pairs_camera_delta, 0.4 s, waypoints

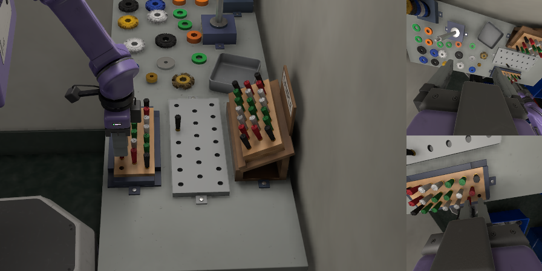R -172 22 1416, -2 72 69, 7 69 -72, 18. L 35 -438 1531, -3 72 69, 12 69 -71, 94. Base. Camera 1082, 3 -72 -69

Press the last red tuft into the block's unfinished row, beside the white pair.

R: position x=+9 y=-11 z=+2 rotation rx=-0.4 ry=-0.2 rz=+0.1 grip=+9 | L: position x=+1 y=+1 z=+1 rotation rx=+0.0 ry=+0.0 rz=+0.0 | base forward=+0 left=+0 turn_left=+0.0
